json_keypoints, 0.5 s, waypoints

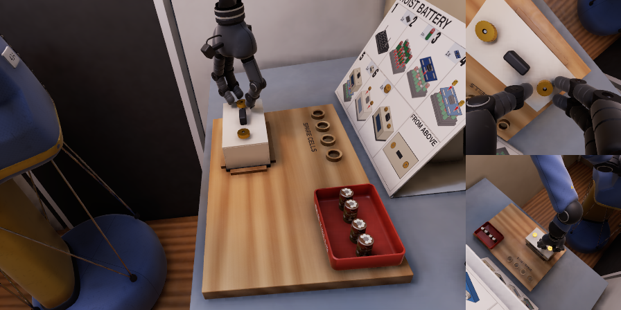R 594 -437 129, -1 0 -100, -22 98 0, 30, tips 0 -27 176, 15 25 178, -15 26 178. Base. Camera 287 -1038 515, 30 71 -64, 86 -50 -15
{"arm": {"points": [595.1, -436.8, 249.0, 599.9, -461.6, 129.0, 589.0, -412.4, 129.0], "thumb": [0.0, -27.5, 176.5], "index": [15.2, 25.3, 178.0], "middle": [-15.2, 25.6, 177.8]}, "base": [0.0, 0.0, 0.000]}

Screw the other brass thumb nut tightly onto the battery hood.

{"arm": {"points": [597.2, -434.6, 248.5, 619.9, -444.7, 128.4, 572.9, -425.5, 128.6], "thumb": [0.0, -27.2, 176.6], "index": [15.2, 25.7, 178.1], "middle": [-15.2, 25.7, 177.8]}}
